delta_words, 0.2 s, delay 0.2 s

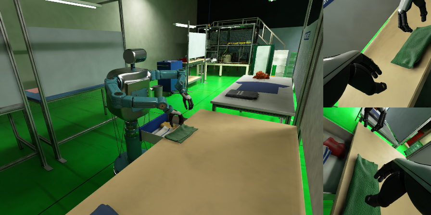R 89 546 1142, 6 100 3, 89 -7 45, 50, tips 15 14 124, 21 79 125, 4 79 125. L 209 512 1378, 11 98 -17, -52 20 83, 24, tips 15 -27 125, 21 -66 125, 4 -66 126. Base. Camera 1435, -1 34 94, 100 3 0

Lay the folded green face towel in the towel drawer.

R right 21 down 16 away 8 tipnear 1 ccw 11 tipleft 2 close 1t500500500i500499500m500500500 Lt500500500i500499500m500499500 B500500500
